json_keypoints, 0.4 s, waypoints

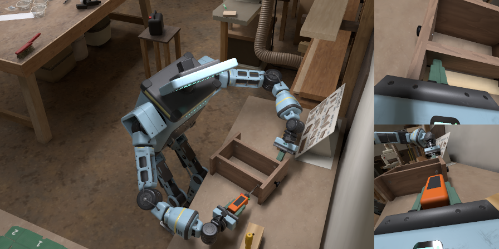R 570 -186 890, 2 100 -8, 100 -2 2, 42. L 570 157 872, 1 -68 -73, -100 -1 -1, 0. Base. Camera 1096 -1038 2312, -51 53 -68, 75 66 -5
{"right": {"points": [567.1, -305.4, 899.3, 538.9, -185.1, 888.9, 600.7, -186.4, 890.4]}, "left": {"points": [568.4, 238.8, 959.4, 560.1, 156.6, 871.7, 580.1, 156.8, 871.9]}, "base": [0.0, 0.0, 0.000]}

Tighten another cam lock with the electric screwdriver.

{"right": {"points": [565.9, -318.3, 899.3, 542.1, -198.1, 891.3, 594.3, -199.1, 891.3]}, "left": {"points": [562.0, 244.1, 957.3, 552.3, 159.3, 872.3, 572.6, 159.2, 872.5]}, "base": [-0.1, 0.0, 0.000]}
